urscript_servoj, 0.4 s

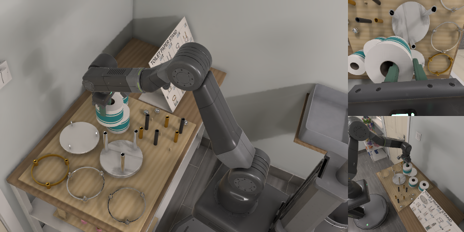R joints -11 45 70 0 65 -3, 641 41 1017, 1 0 -100, -23 97 0, 31. Torso joints 515. Base. Camera 39 702 2066, 27 -58 -76, -83 -54 11
servoj([-0.1837, 0.7811, 1.2164, -0.0042, 1.1321, -0.0470])
rq_move(184)
set_torso([0.515])
set_base([0.000, 0.000, 0.0000])

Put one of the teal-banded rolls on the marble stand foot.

servoj([-0.2895, 0.6480, 1.4660, -0.0051, 1.0247, 0.1059])
rq_move(194)
